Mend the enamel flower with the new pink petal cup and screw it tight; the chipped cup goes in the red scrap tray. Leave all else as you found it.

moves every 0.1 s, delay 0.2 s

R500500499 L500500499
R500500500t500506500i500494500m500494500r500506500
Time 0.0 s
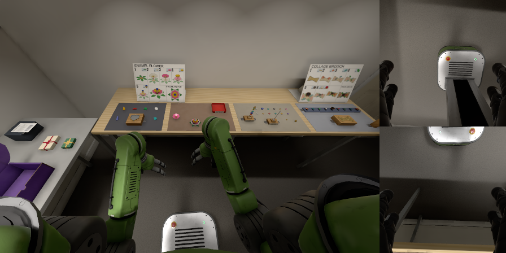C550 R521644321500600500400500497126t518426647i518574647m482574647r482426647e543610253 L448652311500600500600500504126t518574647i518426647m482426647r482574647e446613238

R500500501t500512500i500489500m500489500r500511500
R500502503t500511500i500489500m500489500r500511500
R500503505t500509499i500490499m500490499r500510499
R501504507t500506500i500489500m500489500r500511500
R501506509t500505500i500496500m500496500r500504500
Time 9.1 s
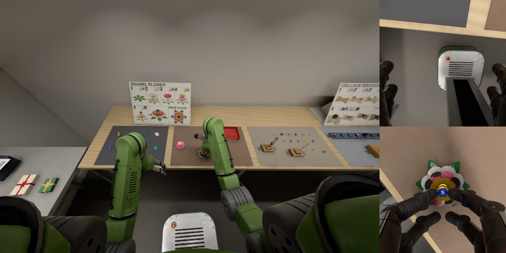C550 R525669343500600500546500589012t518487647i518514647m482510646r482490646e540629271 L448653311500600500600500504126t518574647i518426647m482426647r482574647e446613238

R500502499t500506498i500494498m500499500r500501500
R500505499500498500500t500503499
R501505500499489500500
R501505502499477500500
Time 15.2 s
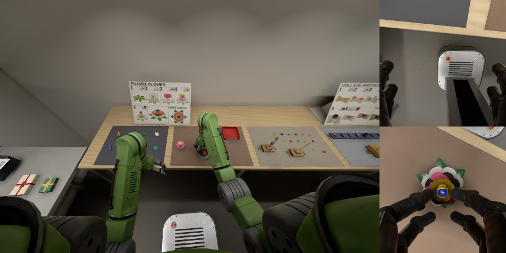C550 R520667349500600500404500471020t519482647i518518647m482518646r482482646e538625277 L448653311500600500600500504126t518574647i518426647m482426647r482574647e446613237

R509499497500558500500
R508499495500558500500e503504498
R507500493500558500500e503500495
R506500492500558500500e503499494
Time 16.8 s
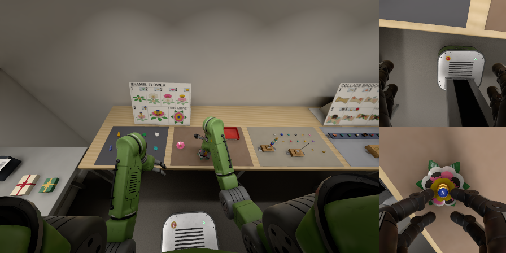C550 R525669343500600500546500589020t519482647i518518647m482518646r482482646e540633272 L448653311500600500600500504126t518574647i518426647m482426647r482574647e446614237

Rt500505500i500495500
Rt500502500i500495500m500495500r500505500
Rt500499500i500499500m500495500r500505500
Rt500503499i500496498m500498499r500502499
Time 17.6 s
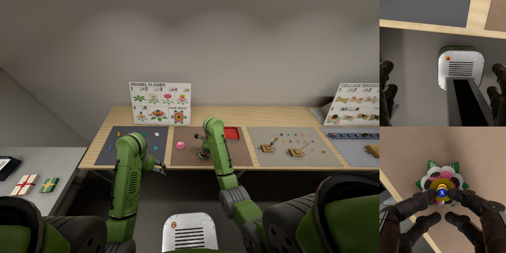C550 R525669343500600500546500589012t519486646i518514646m482509645r482491645e540634272 L448653311500600500600500504126t518574647i518426647m482426647r482574647e446614237

R500503499500498500500i500493498
R501503500500489500500
R501503502500477499500
R501503505500462499500
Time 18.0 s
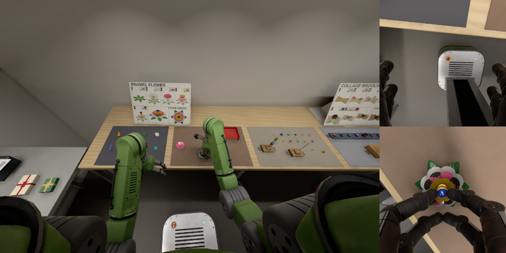C550 R525669344500600500543500590011t519486646i518513646m482507644r482493644e540634273 L448653311500600500600500504126t518574647i518426647m482426647r482574647e446614238

R500502507499449500500
R499502508499443500500
R497502507500441500500
R495502506500441500500
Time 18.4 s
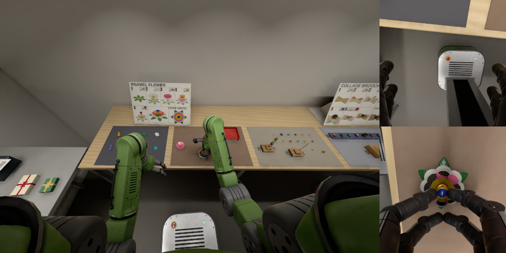C550 R526669347500600500474500596011t519486646i518513646m482507644r482493644e540631275 L448653311500600500600500504126t518574647i518426647m482426647r482574647e446614238

R493502505500441499500
R492502503501441499500
R492502501501441500500
R491503499500441500500
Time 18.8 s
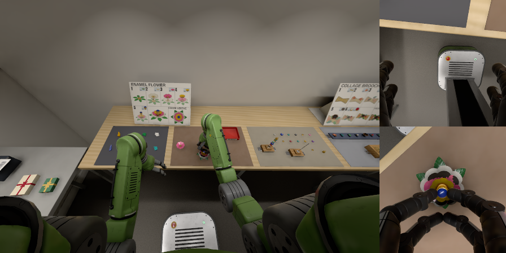C550 R523669350500600500409500542011t519486646i518513646m482507644r482493644e539628277 L448653311500600500600500504126t518574647i518426647m482426647r482574647e446614238

R491503497500441500500
R492502495500441500500
R493502493500441500500
R494503492500441500500
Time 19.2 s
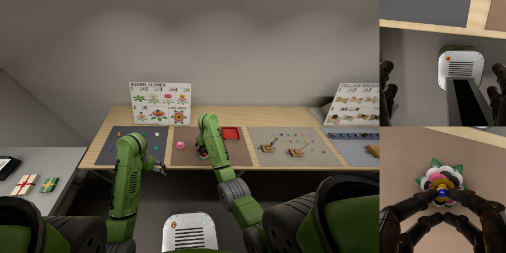C550 R519669350500600500409500458011t519487646i518514646m482507644r482493644e538625277 L448653311500600500600500504126t518574647i518426647m482426647r482574647e446614238

R495503491500441500500
R497503490500441500500
R499502489500441500500
R502502489500441500500
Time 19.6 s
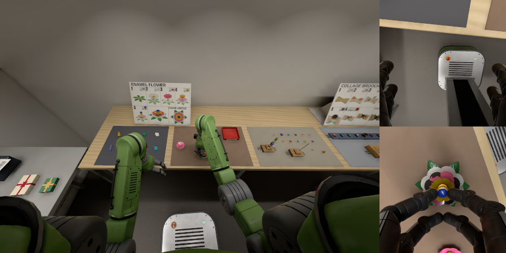C550 R517669347500600500463500407011t519487646i518514646m482507644r482493644e538623275 L448653311500600500600500504126t518574647i518426647m482426647r482574647e446614238

R503503490500441500500
R505503491500441500500
R507502491499441500500
R508502493499441500500
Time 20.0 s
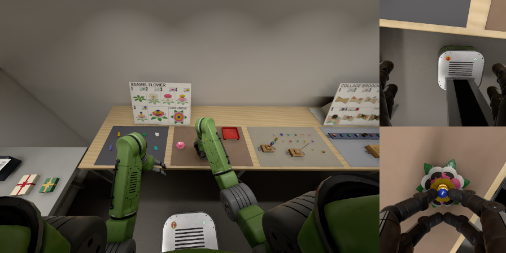C550 R517669343501600501556500417011t519487646i518514646m482507644r482493644e539619270 L448653311500600500600500504126t518574647i518426647m482426647r482574647e446614238

R509503495499441501500
R510502497500441501500
R510502498500444500500
R508503500500455500500
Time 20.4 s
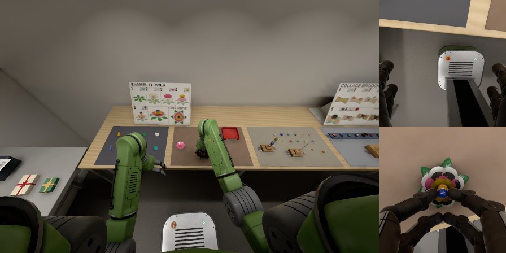C550 R521669341500600500599500489011t519487646i518514646m482507644r482493644e540616267 L448653311500600500600500504126t518574647i518426647m482426647r482574647e446614238

R505502500499468500500e501491500 Le500501500
R503501500499483500500e500494501
R501500499t500504498i500494498
Rt500501500i500498500r500501500
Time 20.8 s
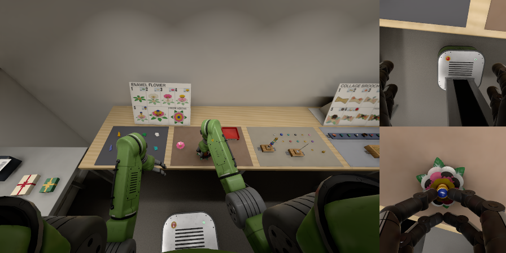C550 R523670341500600500593500537011t519487646i518514646m482507644r482493644e541613266 L448654311500600500600500504126t518574647i518426647m482426647r482574647e446615238

R500500499t500499500i500501500m500501500r500499500
Rt500498500i500501500m500502500r500498500
Rt500498500i500502500m500503500r500497500
Rt500497500i500503500m500503500r500497500
Rt500497500i500504500m500503500r500497500
Rt500498500
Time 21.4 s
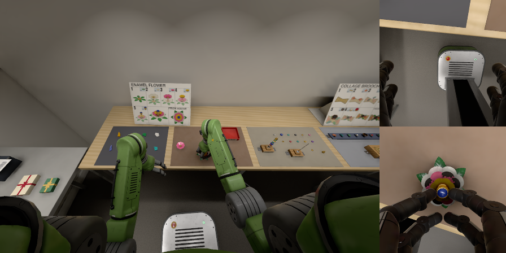C550 R523670341500600500592500538016t519484646i518516647m482510644r482490644e541613266 L448654311500600500600500504126t518574647i518426647m482426647r482574647e446614238

Ri500501500m500505501r500495501
Rm500506502r500494502
R500499499500501500500r500494502
R499499499500510500500m500504501
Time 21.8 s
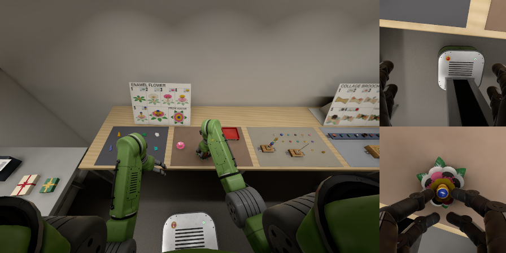C550 R523670341500600500592500538021t519482646i518519647m482513645r482487645e541613266 L448654311500600500600500504126t518574647i518426647m482426647r482574647e446615238

R497499498500523500500
R494498498500538500500
R492498499500551499500r500499500
R491499500500557499500
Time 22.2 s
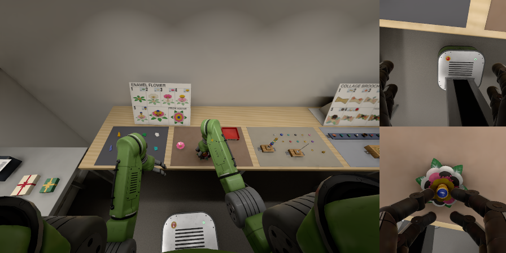C550 R522669341500600500599501515021t519482646i518518647m482518646r482482646e540614266 L448654311500600500600500504126t518574647i518426647m482426647r482574647e446615238

R492499502501558500500
R493499504501558500500
R494499505500558500500
R495499507500559500500
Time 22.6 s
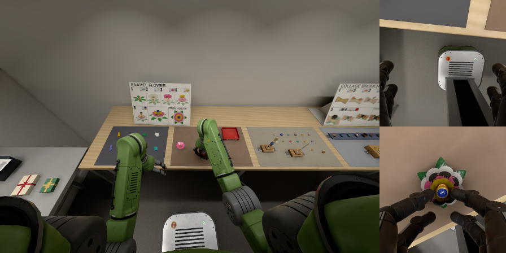C550 R518669342500600500570500429021t519482646i518518647m482518646r482482646e539619269 L448654311500600500600500504126t518574647i518426647m482426647r482574647e446615238

R497500508500558500500
R499500508500558500500
R501499507500558500500
R503499507501558500500
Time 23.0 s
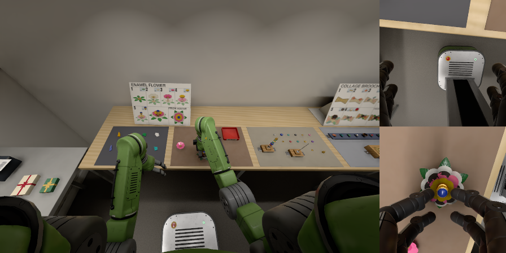C550 R517669345500600500502500400021t519482646i518518647m482518646r482482646e538621272 L448654311500600500600500504126t518574647i518426647m482426647r482574647e446615238

R505499507501558500500
R507499506500558500500
R508499504500558500500
R509500502500558500500
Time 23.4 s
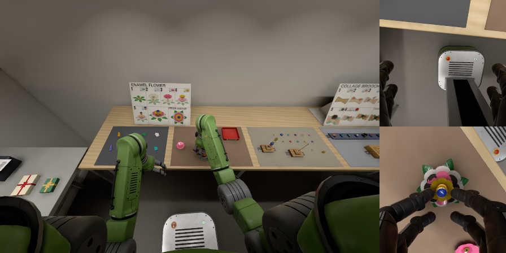C550 R518669349500600500425500434021t519482646i518518647m482518646r482482646e537624276 L448654311500600500600500504126t518574647i518426647m482426647r482574647e446615237

R509500501500558500500
R509499499500558500500
R509499497500558500500
R508499495500558500500
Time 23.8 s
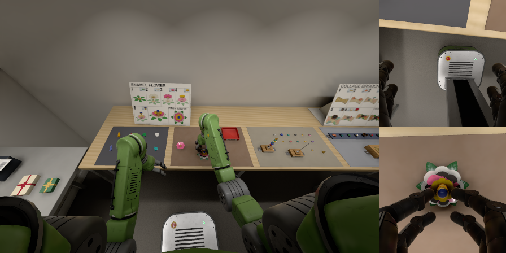C550 R522669350500600500401500514021t519482646i518518647m482518646r482482646e538628278 L448654311500600500600500504126t518574647i518426647m482426647r482574647e446614237

R507500493500558500500
R506500492500558500500
R504499491500558500500
R502500490500558500500
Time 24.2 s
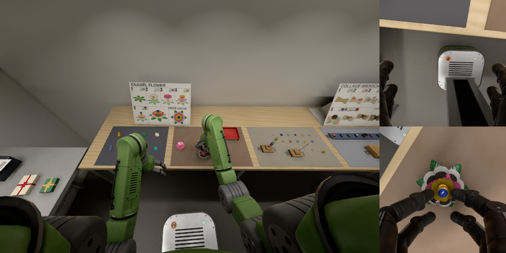C550 R525669347500600500456500590021t519482646i518518647m482518646r482482646e539632276 L448654311500600500600500504126t518574647i518426647m482426647r482574647e446614237

R500501490500556500500
R499501493500544500500
R499501495500531500500
R500500497500516500500
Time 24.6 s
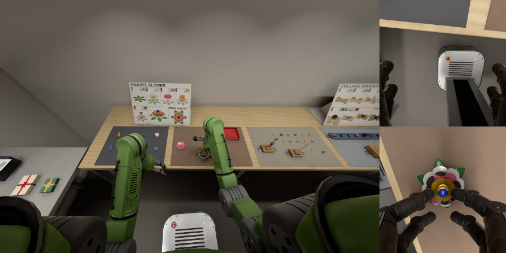C550 R526669344500600500533500595021t519482646i518518647m482518646r482482646e540635273 L448654311500600500600500504126t518574647i518426647m482426647r482574647e446615238

hold
hold
R500500499500500500500
hold
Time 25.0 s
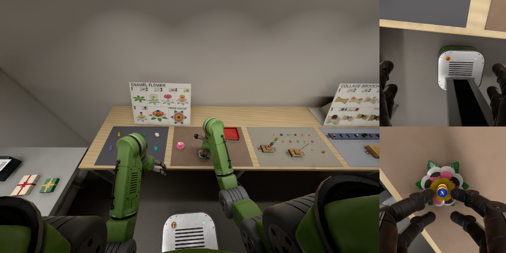C550 R525669343500600500546500589021t519482646i518518647m482518646r482482646e540635273 L448654311500600500600500504126t518574647i518426647m482426647r482574647e446615237

R500499499
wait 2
R500500499
Rt500502500i500497500m500498500r500502500
Rt500505500i500495500m500496500r500505500
Ri500495500
Rt500505500i500495500m500496500r500505500
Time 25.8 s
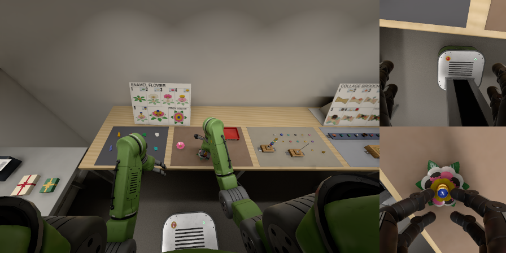C550 R525669343500600500546500589018t519483646i518517647m482517646r482482646e540635273 L448654311500600500600500504126t518574647i518426647m482426647r482574647e446615237

Rt499500500i500499500m500496501r500505500
Rt500499500m500496501
Rt500502499i500497499m500499500r500501500
Rt500507498i500491497m500495497r500505498
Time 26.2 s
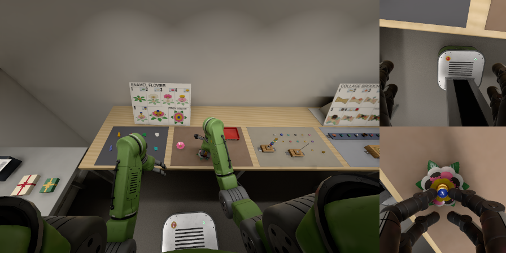C550 R525669343500600500546500589014t518485647i518515647m482512647r482489647e540635273 L448654311500600500600500504126t518574647i518426647m482426647r482574647e446615238

Rt500510497i500486495m500491495r500509496
Rt500510496i500485494m500490495r500510495
Rt500506497i500490496m500498499r500503498
R501502499
R501505499499498500500t500504499i500493498
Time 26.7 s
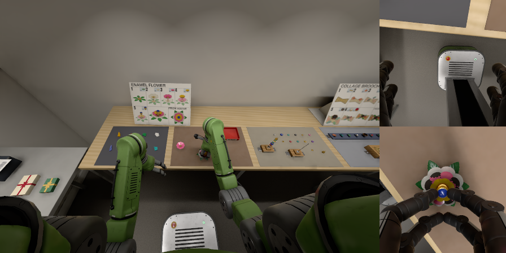C550 R525669343500600500546500589010t518488647i518513647m482507644r482494644e540635273 L448654311500600500600500504126t518574647i518426647m482426647r482574647e446615238

R501504500499489499500
R501504502499478499500
R501504505500462500500
R501504507500448500500
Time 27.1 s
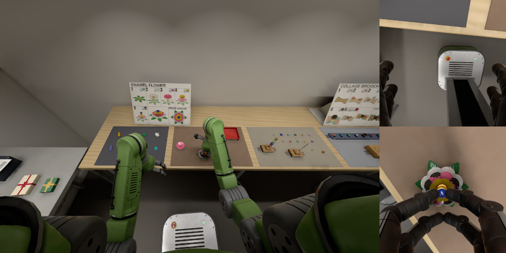C550 R526669344500600500536500593007t518488646i518511646m482507644r482494644e540634274 L448654311500600500600500504126t518574647i518426647m482426647r482574647e446615238

R499504507500442499500
R497504507500441499500
R495504506499441499500
R494504505500441499500
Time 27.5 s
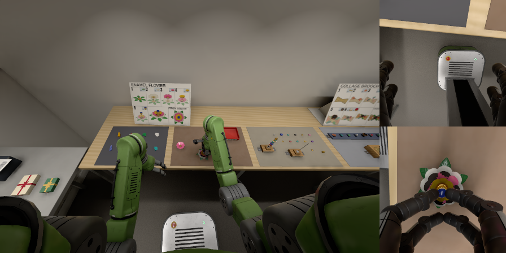C550 R525669347499600501463499593007t518488646i518511646m482507644r482494644e539632276 L448654311500600500600500504126t518574647i518426647m482426647r482574647e446615238

R493504504500441499500
R492504502500441500500
R492504500500441500500
R492504498501440500500
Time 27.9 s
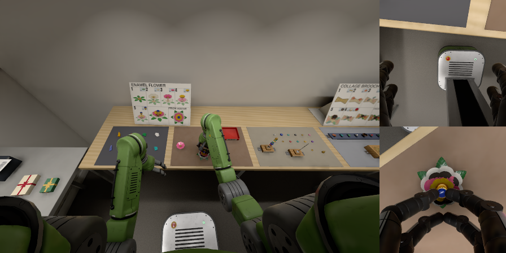C550 R523669350500600500409500542007t519488646i518511646m482507644r482494644e539629278 L448654311500600500600500504126t518574647i518426647m482426647r482574647e446615238

R492504496501441500500
R493505494500441500500
R494505493500441500500
R495505491500441500500
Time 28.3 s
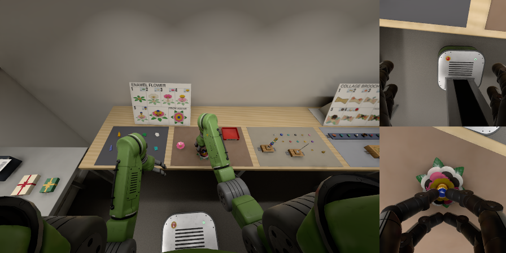C550 R519669350500600500414500449007t519489646i518511646m482507644r482494644e538625278 L448654311500600500600500504126t518574647i518426647m482426647r482574647e446615238

R497504490500441500500
R499504490500441501500
R501505490500441501500
R503505490500441500500
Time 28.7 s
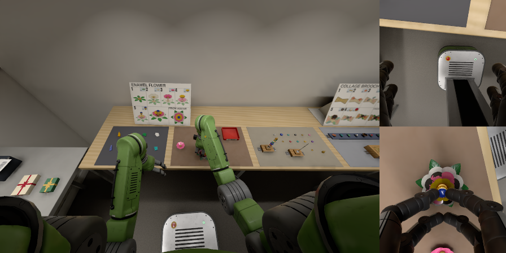C550 R517669347501600500483500401007t519489646i518511646m482507644r482494644e538623274 L448654311500600500600500504126t518574647i518426647m482426647r482574647e446615238

R505505490500441500500
R506504492499440501500
R508504493499441501500
R509505495499441500500
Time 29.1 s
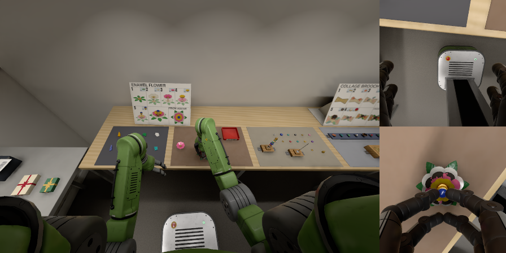C550 R518669343501600501564500423007t519489646i518511646m482507644r482494644e539620270 L448654311500600500600500504126t518574647i518426647m482426647r482574647e446615238

R509505497499441500500
R510504498499443500500
R508504500499454500500
R505504500499468500500
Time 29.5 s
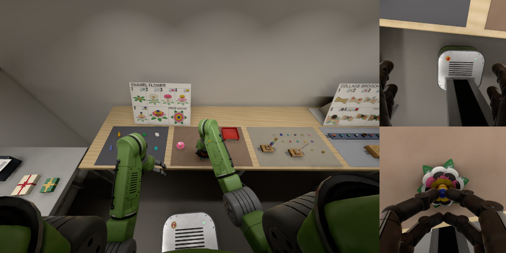C550 R521669341500600501600500499007t518489646i518511646m482507644r482494644e540617267 L448654311500600500600500504126t518574647i518426647m482426647r482574647e446615238

R503503500499483500500
R502502499i500495499r500501500
R501501499t500501500i500498500m500499500
Rt500499500i500501500m500501500r500499500
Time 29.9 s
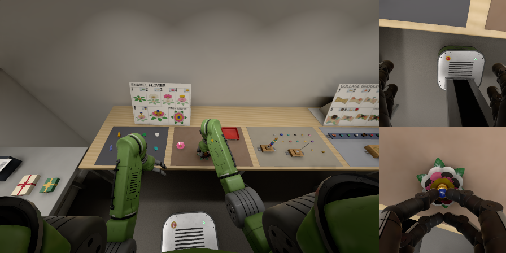C550 R523669342500600501593500538006t518489646i518511646m482507644r482494644e541615267 L448654311500600500600500504126t518574647i518426647m482426647r482574647e446615238

Rt500499500i500501500m500502500r500499500
Rt500498500i500502500m500502500r500498500
Rt500497500i500503500m500503500r500497500
Rt500495500i500506500m500505500r500494500
Rt500494500i500507500m500506501r500492501
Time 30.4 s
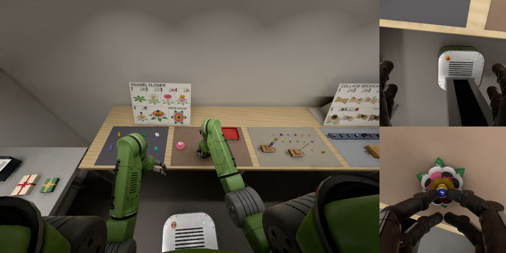C550 R523669341500600500593500538011t519486646i518513646m482510644r482492644e541615267 L448654311500600500600500504126t518574647i518426647m482426647r482574647e446615238

Rt500495500m500506502r500493502
Rt500498501i500502501m500505502r500495502
R499499499500501500500t500501500r500497501
R498499498500510500500
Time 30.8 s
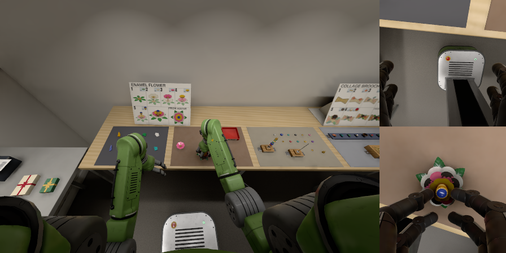C550 R523669341500600500593500538023t519480646i518519646m482516646r482484646e541615267 L448654311500600500600500504126t518574647i518426647m482426647r482574647e446614238

R497499498500523500500t500501500i500499500
R495498498500539500500r500499500
R492498499500551500500e498497501 Le500501500
R491499501501556500500m500501500
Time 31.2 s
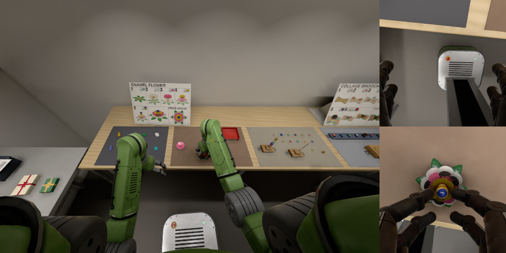C550 R522669341500600499600500505021t519482647i518519647m482518646r482482646e540617267 L448654311500600500600500504126t518574647i518426647m482426647r482574647e446614238

R491500502501558500500
R493500503500558500500
R494499505500558500500
R496499507500558500500
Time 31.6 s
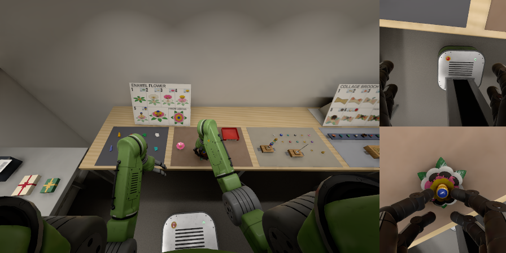C550 R518670342500600500570500429021t519482647i518519647m482518646r482482646e539619269 L448655311500600500600500504126t518574647i518426647m482426647r482574647e446616238

R497499508500558500500
R499499508500559500500
R501499508500558500500
R503500507500558500500
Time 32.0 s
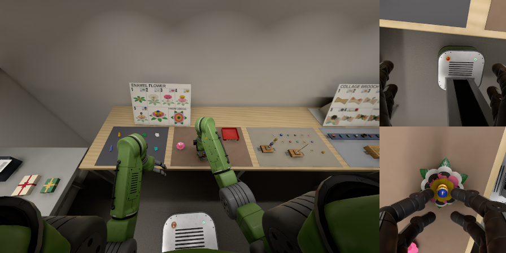C550 R517670346500600500491500400021t519482647i518519647m482518646r482482646e538622273 L448655311500600500600500504126t518574647i518426647m482426647r482574647e446616238

R505500507501558500500
R507499506501558500500
R508499504500558500500
R509499502500558500500
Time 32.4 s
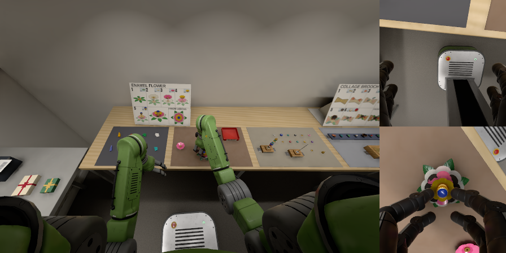C550 R519670349500600500418500442021t519482647i518519647m482518646r482482646e538625276 L448655311500600500600500504126t518574647i518426647m482426647r482574647e446616237

R509499501500558500500
R509500499500558500500
R509500497500558500500
R508499495500558500500
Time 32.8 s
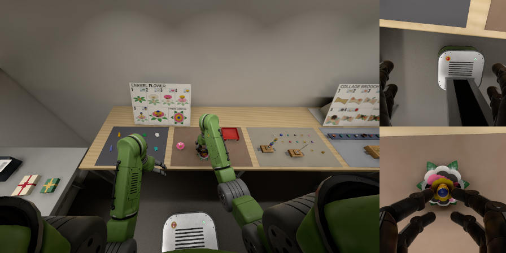C550 R522670350500600500403500525021t519482647i518519647m482518646r482482646e538628277 L448655311500600500600500504126t518574647i518426647m482426647r482574647e446616237

R507499493500558500500
R506500492500558500500
R504500491500558500500
R502500490500558500500
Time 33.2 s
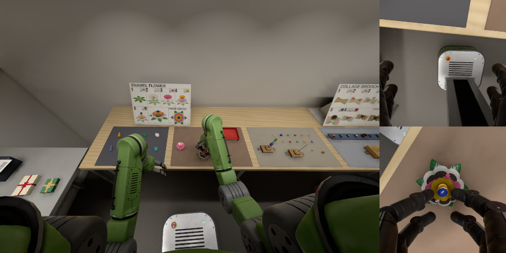C550 R525670347500600500456500590021t519482647i518519647m482518646r482482646e540632275 L448655311500600500600500504126t518574647i518426647m482426647r482574647e446616237

R500500490500556500500
R499500492499545500500
R499501495499531500500
R499501497500516500500
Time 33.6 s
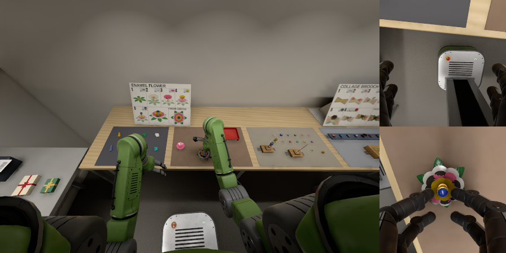C550 R526670344500600500533500594021t519482647i518519647m482518646r482482646e540635273 L448655311500600500600500504126t518574647i518426647m482426647r482574647e446616238

hold
R500499499
hold
R501499499500500500500
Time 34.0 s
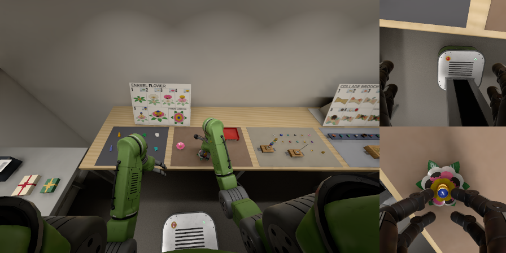C550 R525670343500600500546500589021t519482647i518519647m482518646r482482646e540636273 L448655311500600500600500504126t518574647i518426647m482426647r482574647e446616238

R501500500
Rt500503500i500497500m500498500r500502500
Rt500505500i500494500m500496500r500504500
Rt500505500r500504500
Rt500503500i500494500m500496500r500504500
